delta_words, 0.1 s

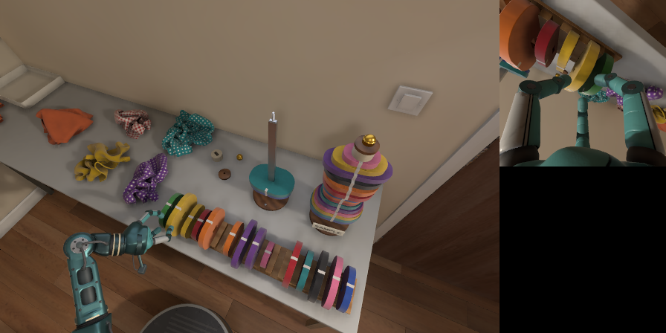R -339 764 305, 30 71 64, -90 -1 43, 43, tips 0 -30 152, 26 15 153, -26 15 152. Base. Camera 1692, -5 82 57, 100 6 0

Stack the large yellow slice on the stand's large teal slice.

R right 3 down 14 away 6t500500500i500500500m499500500 B500500500
